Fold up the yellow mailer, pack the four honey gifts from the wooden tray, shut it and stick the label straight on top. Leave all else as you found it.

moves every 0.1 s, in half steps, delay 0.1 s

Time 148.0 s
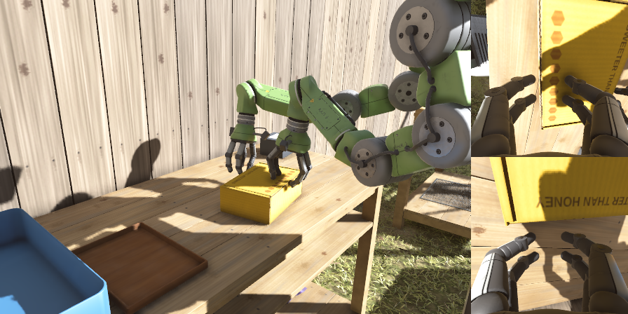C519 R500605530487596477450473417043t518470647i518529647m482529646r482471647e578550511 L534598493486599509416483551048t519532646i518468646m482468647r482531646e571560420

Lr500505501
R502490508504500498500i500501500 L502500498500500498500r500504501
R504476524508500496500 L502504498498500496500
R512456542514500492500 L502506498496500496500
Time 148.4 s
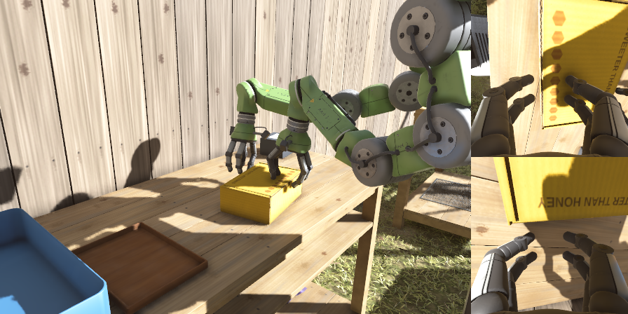C519 R501603532488597480450476417044t518469647i518530647m482530646r482470647e578549511 L534598493487599509415485551049t519532646i518467647m482467647r482535647e571560420

R524442558520500488500 L502506498
R530430570526500486500 L502504498r500500501
R536428574528500484500
R534444560534488490500 L502492498
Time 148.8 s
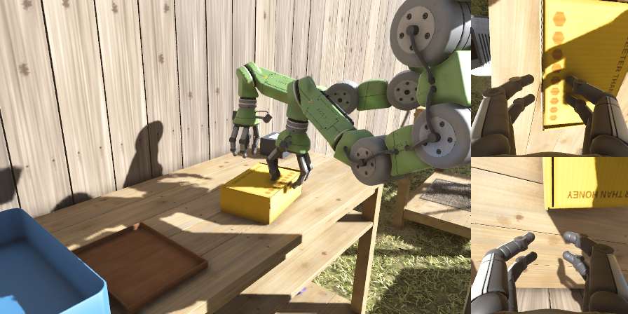C519 R507590546497600496449495414045t518469647i518530647m482530646r482470647e576541514 L534599493488599508415486551049t519532646i518467647m482467647r482535647e571560421

R532472536542468498500 L500476498r500499500
R534494518548454502500 L498452496r500498499
R534498514550448502500 L494434492500500502500
R534498514552448500500 L476436476504500506500
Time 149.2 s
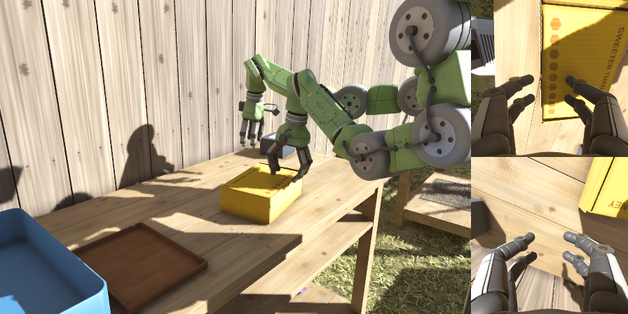C519 R513587553493596526474523406045t518469647i518530647m482530646r482470647e585548506 L533590492488599507415486551049t519532646i518467647m482467647r482534647e571555422

R534500518552450498500 L452452456506500510500
R534502518552452494500 L434468440506500512500
R532500518554452490500 L426478434508500514500
R534502518554454488500 L426484434508500514500
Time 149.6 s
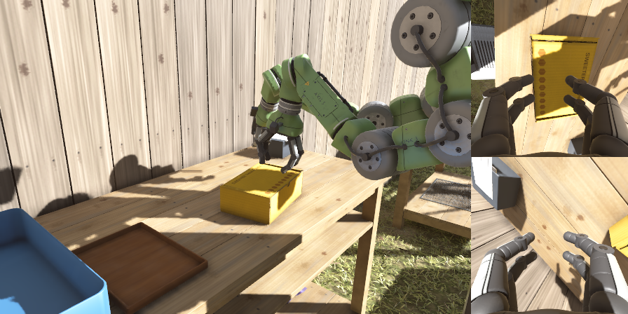C519 R520586558481581555509557419045t518469647i518530647m482530646r482470647e600560497 L521583482480597513417476550049t519532646i518467647m482467647r482533647e570556416

R534502520554456484500 L434486438506500514500
R536504520554458480500 L444486448506500512500
R536504522554458476500 L452488456506498510500
R536504524554460474500 L468492470502498508500
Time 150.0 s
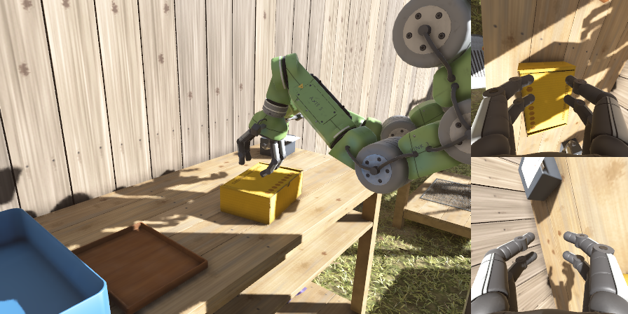C519 R526586563470559575540579453045t518469647i518530647m482530646r482470647e615567491 L508580471473595518419467549049t519532646i518467647m482467647r482533647e570560411

R536504524554464470500 L486496486500500504500
R538506524554466468500
R536506524552468466500
R538506524552470462500
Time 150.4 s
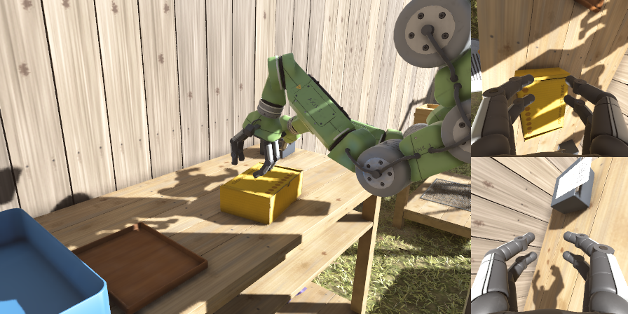C519 R533586569461537584565576497045t518469647i518530647m482530646r482470647e629571486 L506579469471594518420466549049t519532646i518467647m482467647r482533647e570560411

R538506524552472460500
R538506526552474458500
R538506526552474458500
R538504526552476456500
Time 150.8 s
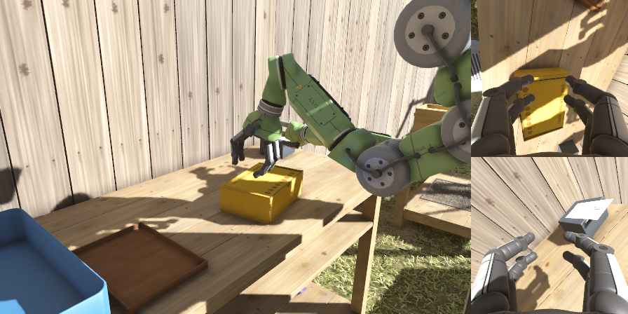C519 R541587574452519586581547535045t518469647i518530647m482530646r482470647e638573482 L506579469471594518420466549049t519532646i518467647m482467647r482533647e570560411

R538506526550480454500
R538506528550480452500
R540506528550482452500
R540506528548482450500
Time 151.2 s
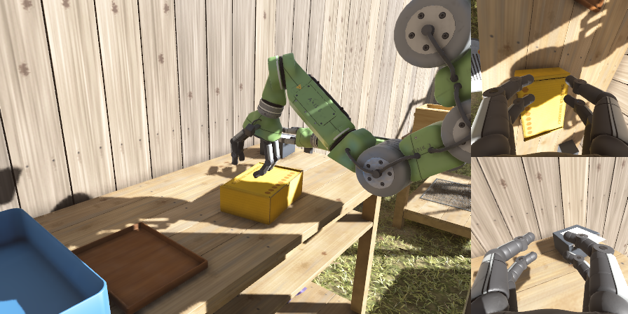C519 R548588580444506583583501556045t518469647i518530647m482530646r482470647e641574478 L506579469471594518420466549049t519532646i518467647m482467647r482533647e570560411

R540506528546484450500
R540506528546484448500
R540506528546484448500
R540506530546484448500
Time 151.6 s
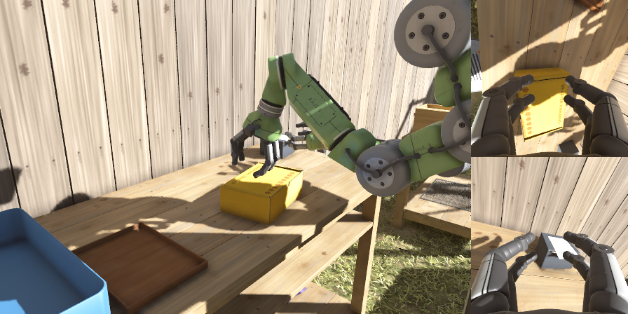C519 R556590586436503577567453558045t518469647i518530647m482530646r482470647e640578475 L506579469471594518420466549049t519532646i518467647m482467647r482533647e570560411

R540508530544484448500
R540510528542482446500
R540508526542480446500
R540508526542480446500
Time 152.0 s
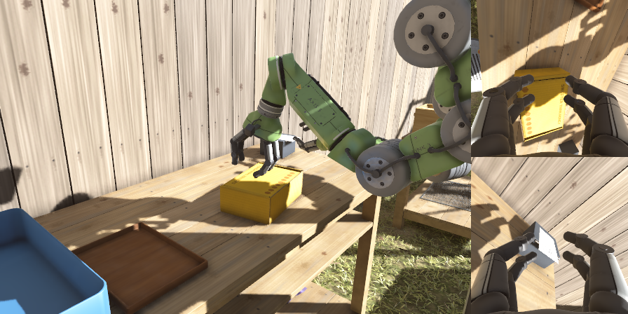C519 R564592592428506569534416543045t518469647i518530647m482530646r482470647e636581476 L506579469471594518420466549049t519532646i518467647m482467647r482533647e570560411

R538508526540480446500
R536508528540478444500
R536508528538476444500
R528506520526480460500
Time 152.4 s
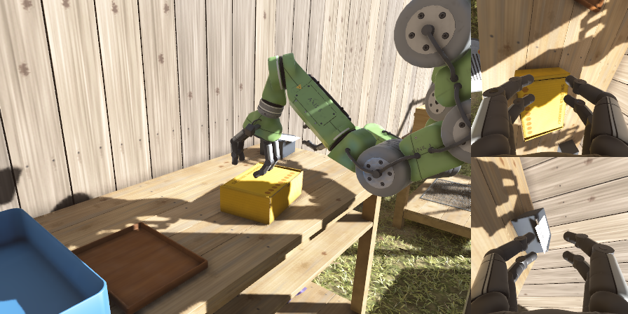C519 R572594598422517560492402518045t518469647i518530647m482530646r482470647e633582484 L506579469471594518420466549049t519532646i518467647m482467647r482533647e570560411

R514502508512490480500
hold
hold
hold
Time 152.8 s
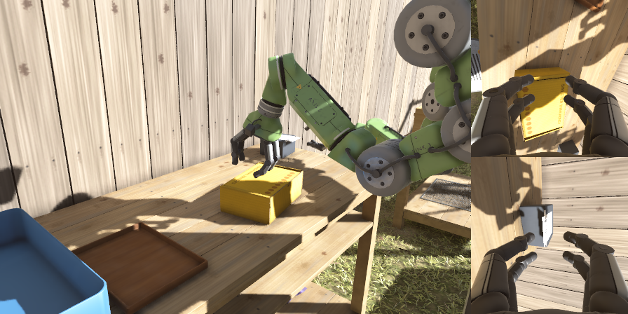C519 R573595599421521558483402512045t518469647i518530647m482530646r482470647e633582486 L506579469471594518420466549049t519532646i518467647m482467647r482533647e570560411

hold
hold
R500494498 L502498498
hold
hold
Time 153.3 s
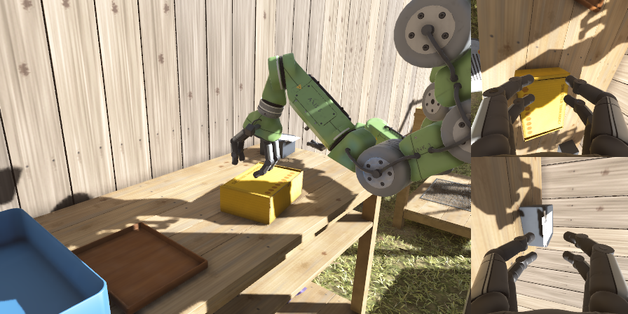C519 R573594599421521558483402512045t518469647i518530647m482530646r482470647e633582486 L506579469471594518420466549049t519532646i518467647m482467647r482533647e570560411

R500500500t500502499i500499500
R486514508t500506499i500495500m500495500r500505500
R470528516500498500500t500506500
R460530522i500495500r500505500
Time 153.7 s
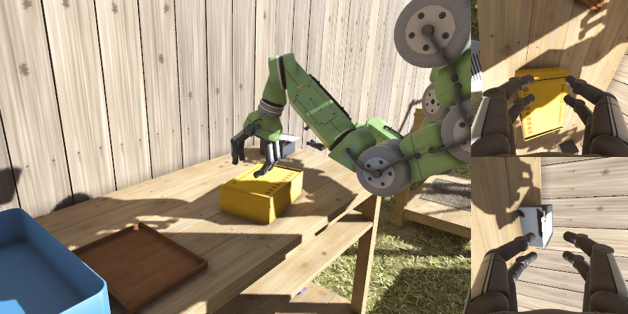C519 R571596600421521558483402512039t518473646i518528647m482529646r482472647e632582489 L506579469471594518420466549049t519532646i518467647m482467647r482533647e570560411

R460520526t500504500i500495500m500495500r500505500
R464510524t500505500i500495500m500495500r500505500
R470502520t500505500i500495500r500505500
R480498512t500505500i500495500m500495500r500505500
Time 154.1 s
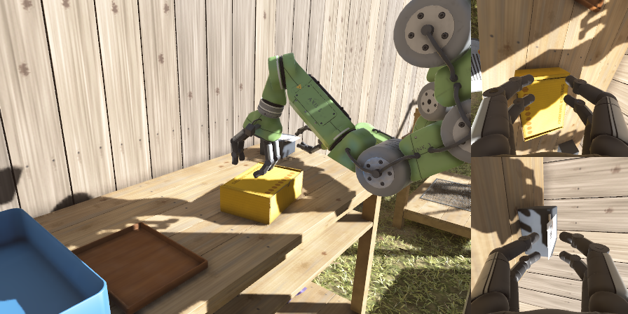C519 R563601605421521557483402512027t518479647i518522647m482523646r482478647e630581495 L506579469471594518420466549049t519532646i518467647m482467647r482533647e570560411

R488496506t500505500i500495500m500495500r500505500
R496498502t500505500i500495500r500505500
Rt500505500i500495500m500495500r500505500
Rt500505500i500495500m500495500r500505500
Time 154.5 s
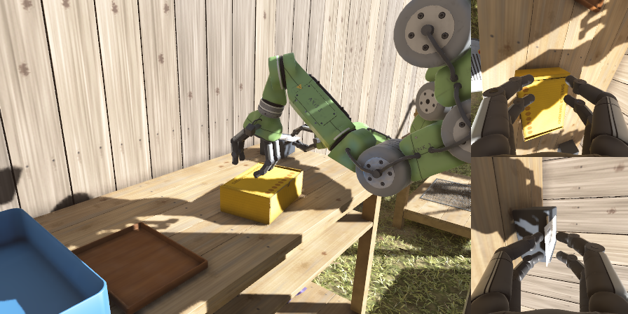C519 R561600607421521557483402512016t518485647i518517647m482518646r482483647e630581497 L506579469471594518420466549049t519532646i518467647m482467647r482533647e570560411

Rt500505500i500495500r500505500
Rt500505500i500495500m500495500r500505500
Rt500505500i500495500m500495500r500505500
Rt500505500i500495500m500495500r500505500
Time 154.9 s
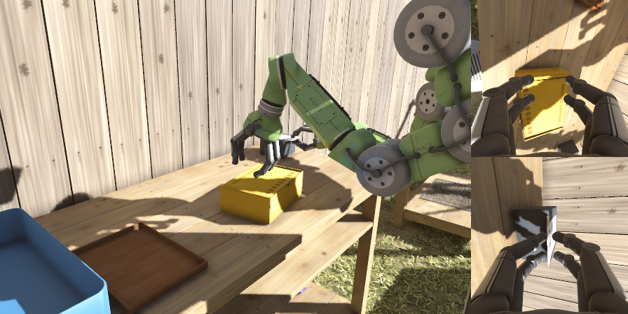C519 R561600607421521557483402512004t518491647i518511647m482513647r482489647e630581497 L506579469471594518420466549049t519532646i518467647m482467647r482533647e570560411

Rt500504500i500495500m500495500r500505500
Rt500503500i500495500m500495500r500505500
Ri500499500m500495500
Rt500505498i500493497m500495498r500505498
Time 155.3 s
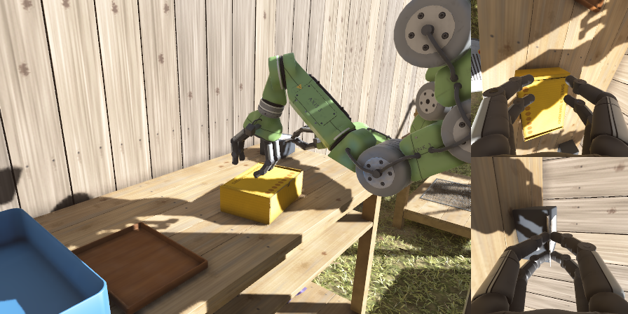C519 R561600607421521557483402512000t518494647i518508648m482508647r482494647e630581497 L506579469471594518420466549049t519532646i518467647m482467647r482533647e570560411

Rt500509495i500487493m500489494r500511494
Rt500513493i500482490m500484491r500516491 Lt500498500i500503500m500503500r500497500
R502490498t500512494 Lt500492500i500508500m500508500r500492500
R504482496 Lt500489500i500512500m500512500r500488500
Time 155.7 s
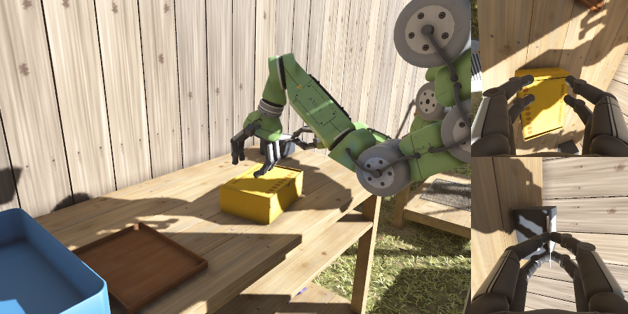C519 R561600607421521557483402512000t518495646i518507647m482507646r482495646e630581497 L506579469471594518420466549047t519532646i518468647m482468647r482532647e570560411

R510472490i500484492 Lt500489500i500512500m500512500r500488500
R518466486 Lt500497500i500506499m500506499r500494499
R526460480 Lt500488496i500518494m500518494r500482494
R532458476r500514493 Lt500499500i500501500m500501500r500499500
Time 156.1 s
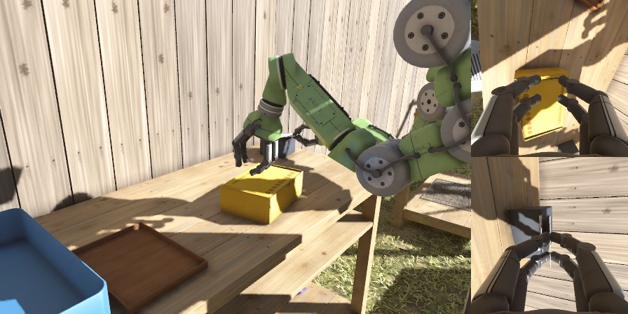C519 R563595606421521557483402512000t518496646i518507646m482507646r482495646e631581494 L506579469471594518420466549025t519521646i518480646m482480646r482520646e570560411

R542456468 Lt500491497i500512496m500512496r500488496
R542458462 Lt500503502i500494503m500494503r500506503
R508466454500498500500 Lr500504502
R464476448498498496500
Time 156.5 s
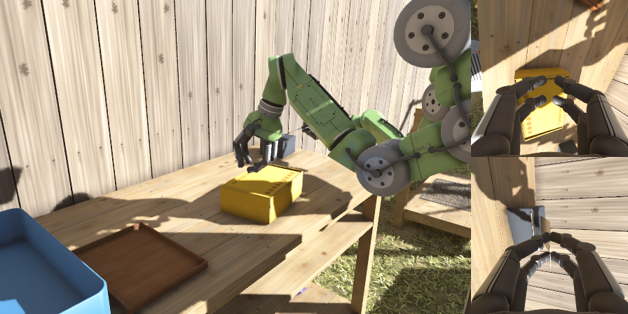C519 R571586599421522557483402513000t518496646i518507646m482507646r482495646e633581486 L506579469471594518420466549012t519515645i518487645m482487645r482514645e570560411

R430480440496498494500
R416480430496498494500
R412478424496496492500
R414476422496496492500
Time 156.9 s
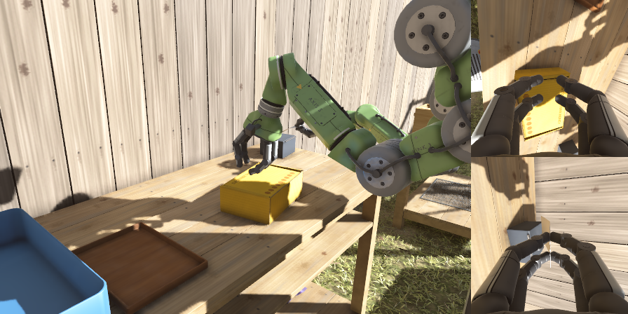C519 R556582586421527556478404515000t518496646i518507646m482507646r482495646e635580481 L506579469471594518420466549020t519518646i518482647m482482647r482518646e570560411

R418478418494496494500
R422480412496498494500
R430486406498498496500
R437490400498496498500
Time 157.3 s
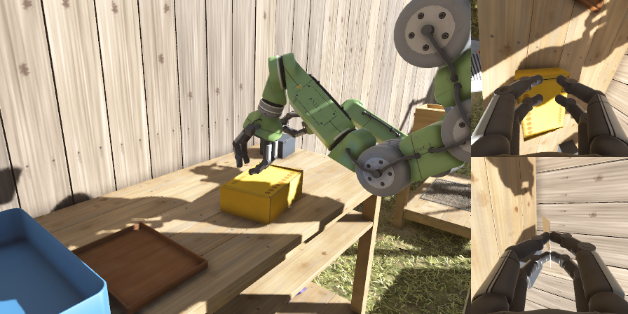C519 R539578569422532554473405517000t518496646i518507646m482507646r482495646e638578479 L506579469471594518420466549020t519518646i518482647m482482647r482518646e570560411

R449496394
R459498390
R471504386502496502500
R481508382502496504500
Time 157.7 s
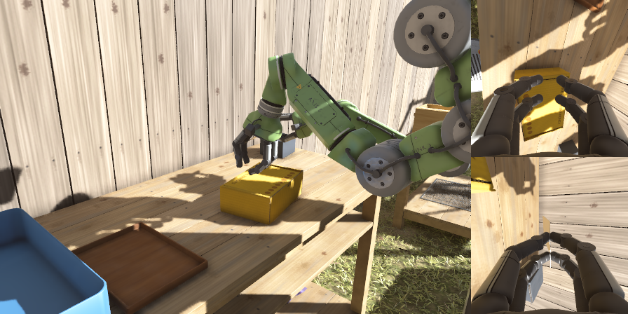C519 R528578546421533552472406518000t518496646i518507646m482507646r482495646e645577479 L506579469471594518420466549020t519518646i518482647m482482647r482518646e570560411

R491514382502496506500
R499516382504498508500 L502498502
R501518382504498508500 L506496520498500498500
R503516382504498510500 L510496540496500496500
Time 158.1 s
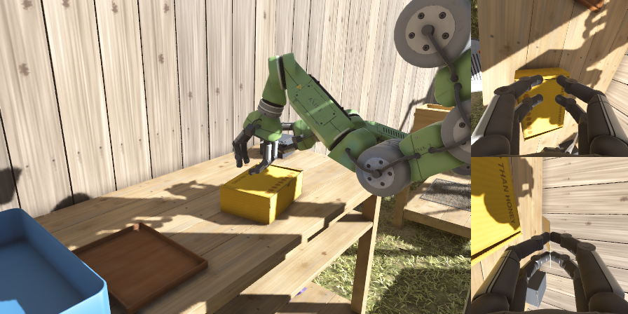C519 R527581522419528552476404515000t518496646i518507646m482507646r482495646e653577484 L506579470471594518420466549020t519518646i518482647m482482647r482518646e570559412

R501514392504496508500 L514494560496500492500
R502512404504496508500 L516494574496500490500
R502512418502498506500 L518492582494500490500
R502510434502500504500 L518492580494500490500
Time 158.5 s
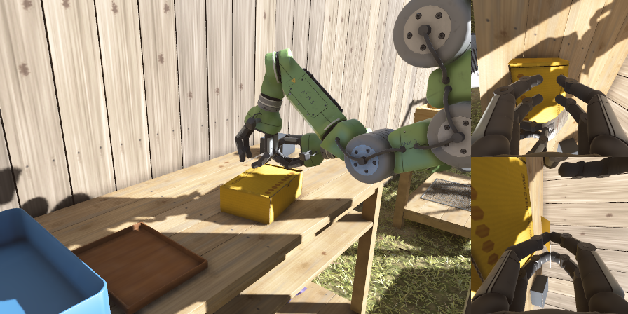C519 R527583500417522551481402511000t518496646i518507646m482507646r482495646e652578491 L509578483477596514418473550020t519518646i518482647m482482647r482518646e564554422

R502506462 L516490574496500490500
L516492564496500492500
L514494552498500494500
L510494540498500494500
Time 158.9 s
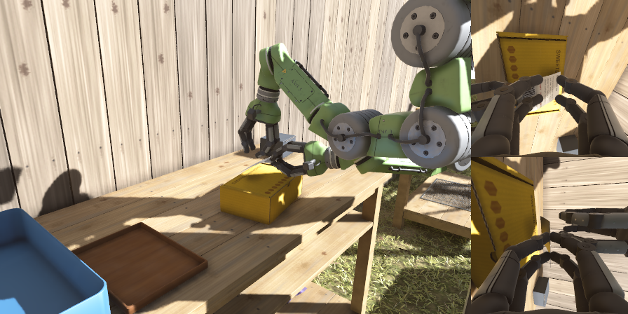C519 R527584493417521551482402511000t518496646i518507646m482507646r482495646e650578492 L512577498483598509416481551020t519518646i518482647m482482647r482518646e560547433

L506496522
hold
hold
hold
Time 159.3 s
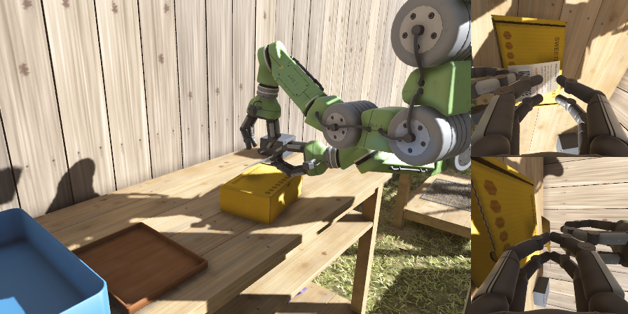C519 R527584494417521551482402511000t518496646i518507646m482507646r482495646e650578492 L513577502485599508416483551020t519518646i518482647m482482647r482518646e559545436

hold
hold
hold
R502500498
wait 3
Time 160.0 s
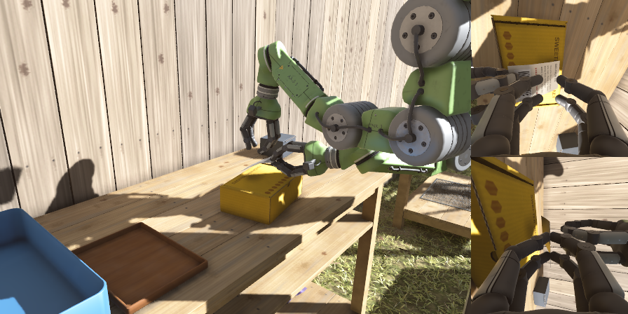C519 R527585494417521551482402511000t518496646i518507646m482507646r482495646e650578492 L513577502485599509416483551020t519518646i518482647m482482647r482518646e559545436

R502512498e500500502 L500512498498500496500e496510504
R504524496500498500500e504504502 L500526498496500492500
R504528496498498498500 L500540500494500488500
R504526498496500492500 L500546500492500486500
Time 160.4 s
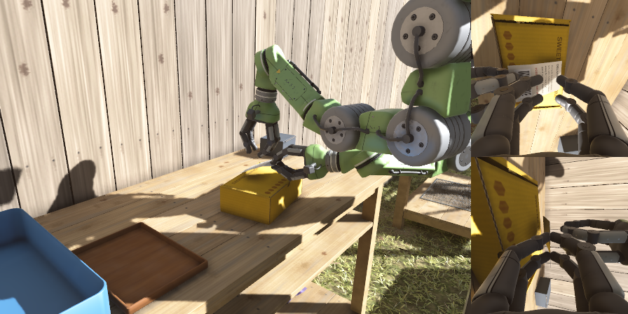C519 R528589493416522550481402511000t518496646i518507646m482507646r482495646e651579492 L513582502490599506415488551020t519518646i518482647m482482647r482518646e557547437

R502520498490500484500 L500550498492500486500
R504516496486500476500 L500550498494500488500
R504514496482500470500 L502544498496500492500
R504514494482500468500 L502538498496500496500
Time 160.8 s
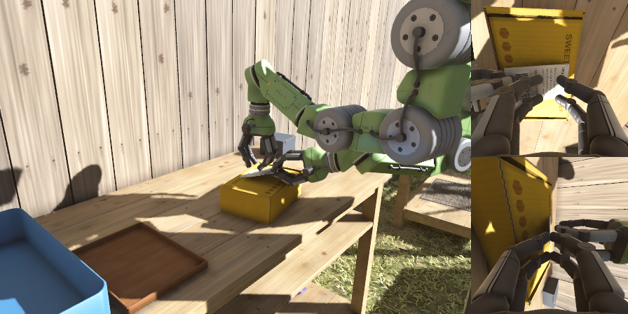C519 R528593493421539548467408520000t518496646i518507646m482507646r482495646e649579491 L513592502499600501414499552020t519518646i518482647m482482647r482518646e555549439

R504508496488500480500 L502530498
L502524498
L502518498
R502496498500500500500 L502518498
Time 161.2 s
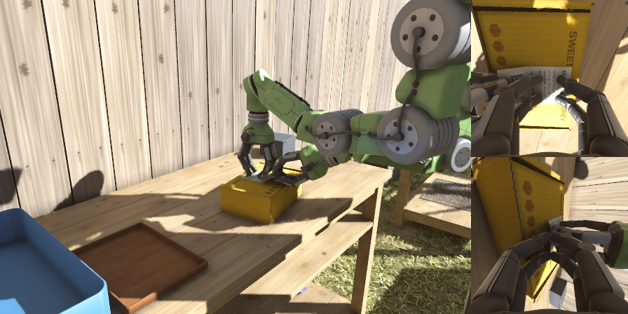C519 R529595493425548545459413525000t518495646i518507646m482507646r482495646e647578490 L513597502500600500414500552020t519518646i518481646m482481646r482518646e555550439

hold
hold
Rt500509496i500488495m500489495r500510495
Rt500503499i500496499m500496499r500504499 L502516498500500500500
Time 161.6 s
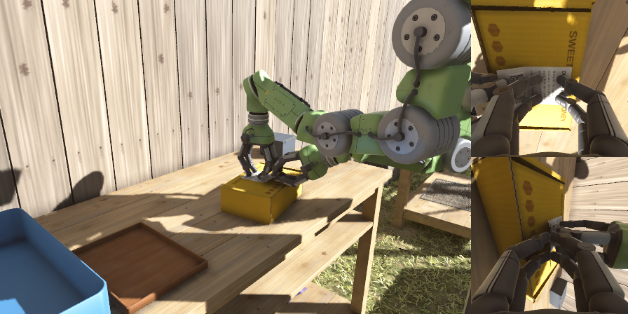C519 R529595493425549545458413525000t518495646i518507646m482507646r482495646e647578489 L513597502500600500415500552020t519518646i518481646m482481646r482518646e555550439

Rt500499500i500501500m500501500r500499500 Lt499501501r500501501
Rt500498500m500501500r500499500
Ri500502499m500502499r500498499 Lr500502501
Rt500498499i500503499m500503499r500498499 Li500501501m500501501
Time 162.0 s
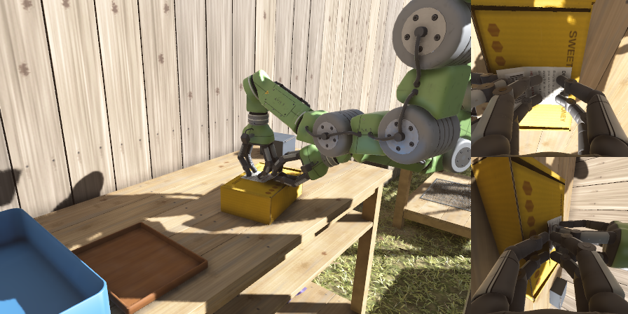C519 R529595492425549545458413525000t518493647i518508646m482508646r482493647e647578490 L513597502500600500415499552020t518518647i518481646m482481646r482518646e555551439

Rt500494499i500506500m500506500r500494499 Lt500502500
Rt500488499i500509500m500510500r500488499
Rt500488499m500507501r500486500
Rt500490499r500486500 Li500501501
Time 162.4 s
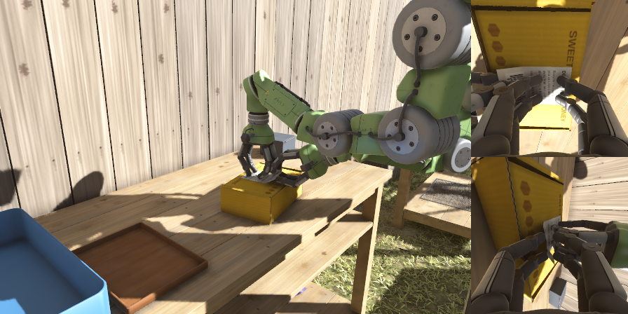C519 R528594493425548545459412525015t518484646i518515646m482515646r482488646e646578489 L513597502500600500415500552022t518519646i518481646m482481646r482518647e555550439

Rt500494500m500503501r500487500 Lm500501501r500503500
Rt500499501i500503501m500503501r500486501
Rt500502500i500495499m500495499r500501499 Li500501501
Rt500510497i500485494m500485494r500513495 L502516498t500499500
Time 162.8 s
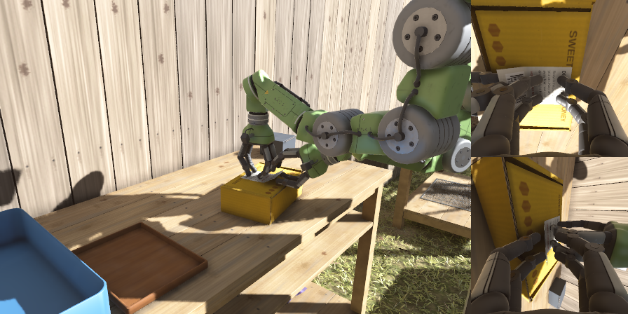C519 R529594492425549545458413525020t518480646i518516646m482516646r482487645e647578489 L513597502500600500415500552022t518519646i518482646m482482646r482520646e554550439

Rt500516494i500476489m500476489r500522490
Rt500511495i500483492m500483492r500516492 Lr500500501
Rt500494503i500514505m500513504r500488503
Rt500490505i500518506m500516505r500486504
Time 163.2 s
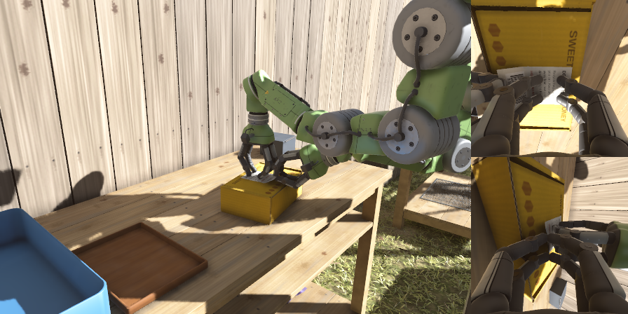C519 R529594492425549545458413525000t518490642i518505642m482506643r482493644e647578489 L513597502500600500415500552020t518518646i518482647m482482647r482520647e555550439

R502498498t500489505i500520506m500518505r500484504 Li500500501m500500501
R500500500t500491504i500507502m500507502r500485503 Lr500499500
R498500500t500492503i500499500m500499500r500486502
R498498500t500497501r500486502
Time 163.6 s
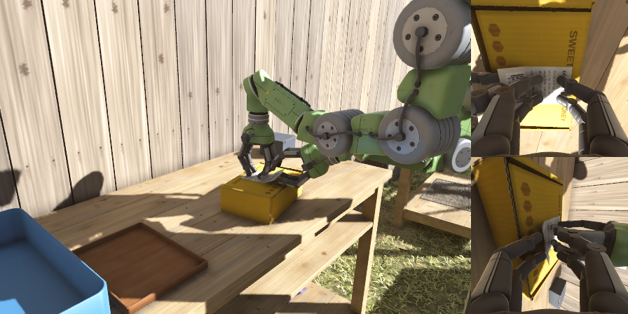C519 R529593492425548545458413525024t518479648i518519647m482519647r482486646e647578490 L513597502500600500415500552020t518518646i518482647m482482647r482520647e555550439

R500496500t500502499r500486502 Lm500499501r500498500
R500496500t500504499i500499500 Li500499501
R500498500t500503499
hold
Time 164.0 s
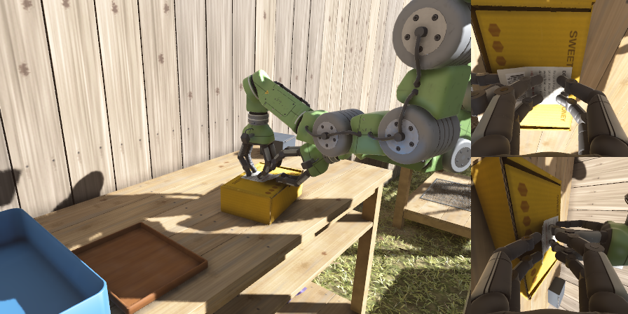C519 R529592492425548545458412525020t518481647i518517647m482517646r482479647e646578489 L513597502500600500415500552020t518518646i518482647m482482647r482519647e554550439

Rr500493501 Lr500499500
Ri500501500m500502500r500494501 Lm500499501
Rr500495501 Lr500499500
R502502500
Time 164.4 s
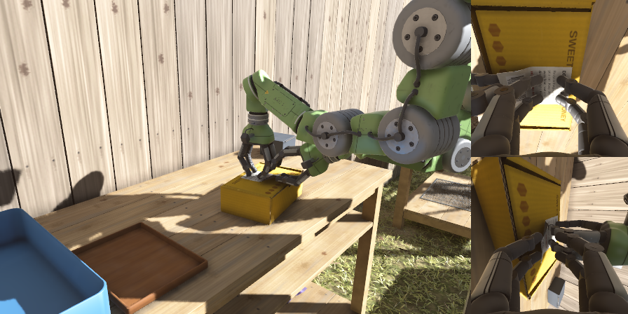C519 R529592492425548545458412525019t518482647i518517646m482517646r482479647e646578489 L513597502500600500415500552020t518518646i518482647m482482647r482518647e554550439

R504502498i500502500r500496501
R506500498i500501500r500497501 Li500498501m500498501
R508500496r500498500
R510500494r500499499
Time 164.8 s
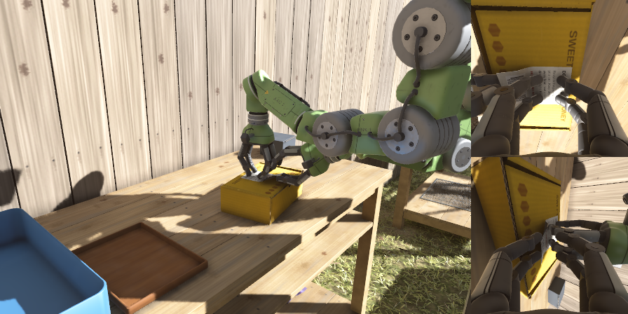C519 R529592492425548545459412525020t518482647i518518646m482518646r482479648e647578490 L513597502500600500415500552021t518518646i518481646m482482647r482518647e554550439

R510502494r500499499
R508502496m500499500r500500499
R508500496r500502500
R508500496r500504500 Lr500501500
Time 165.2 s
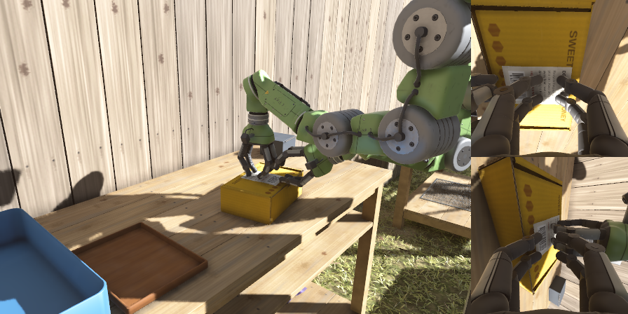C519 R532592491425548545459412525020t518482647i518518646m482518646r482479647e648578491 L513597502500600500415500552020t518518646i518482646m482482646r482518647e555550439

R506500496
R506500496
R508498494 Li500498502
R510498494
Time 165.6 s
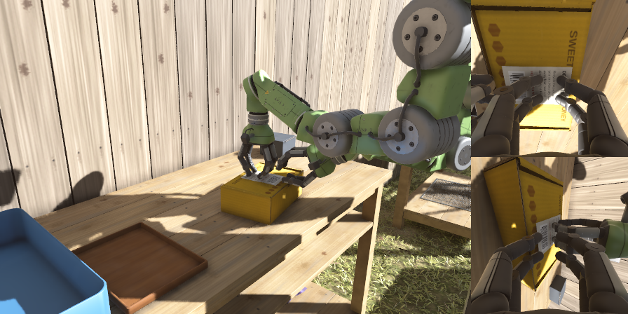C519 R533592490425548545459412525020t518482647i518518646m482517646r482482647e649578492 L513597502500600500415500552020t518518646i518482646m482482646r482518647e555550439

R512498494
R512498492
Li500497502m500497501
R502500498
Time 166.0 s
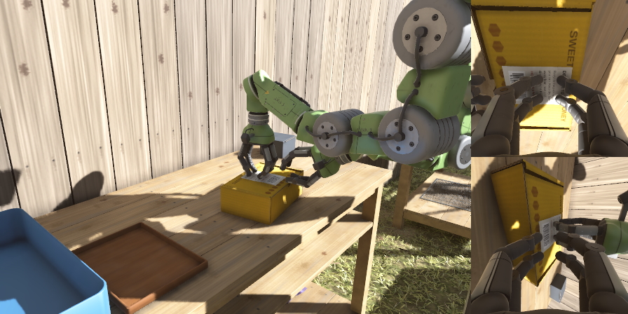C519 R536591488425548545459412525020t518482647i518518646m482517646r482482647e650577493 L513597502500600500415500552020t518518646i518482646m482482646r482518647e555550439

Lr500501500
hold
Lm500497502
hold
R498500500
R496502500 Li500496502
hold
Lm500496502r500499500
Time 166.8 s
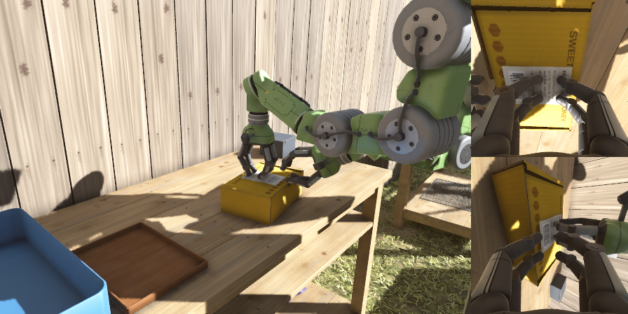C519 R535592488425548545459412525020t518482647i518518646m482517646r482482647e650577493 L513597502500600500415500552020t518518646i518482646m482482646r482519646e555550439

R500500502
hold
R512492506t500495500i500505500m500506500r500494500 L504508496
R532480518t500489500i500511500m500512500r500489500 L504492496
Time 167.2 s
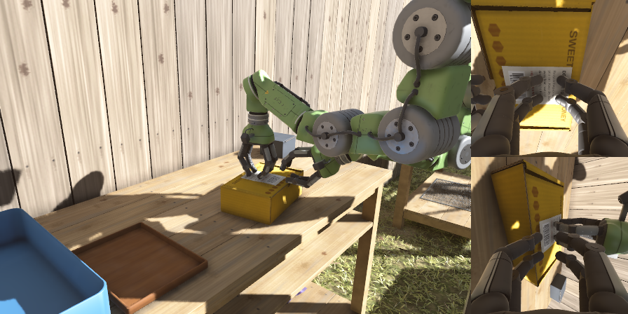C519 R536591489425548545459412525022t518481647i518519646m482518646r482481647e651577493 L513597502500600500415500552020t518518646i518482646m482482647r482518646e555550439

R552468530t500485500i500516500m500516500r500484500 L514480490
R566458536502500502500 L530474482i500498500m500498500
R570454536 L544484472i500502499m500502499
R564458534 L550500470502500502500
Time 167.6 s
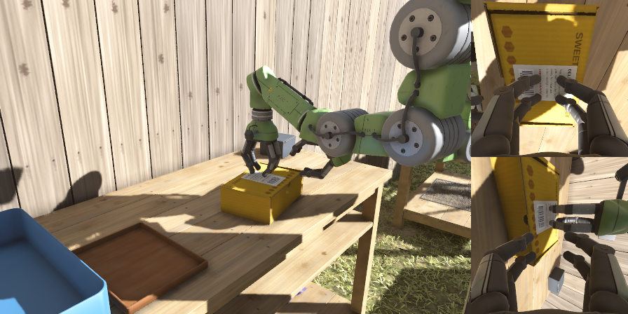C519 R548583496425548545459412525051t518466647i518534647m482533646r482466647e663572499 L518593499499600500415499552023t518518646i518479648m482479648r482518646e558550435

R552466528502502502500 L538514476502500502500m500502499
R542472524 L518522486
R526482516 L506522494i500501499
R512492508 L502518498
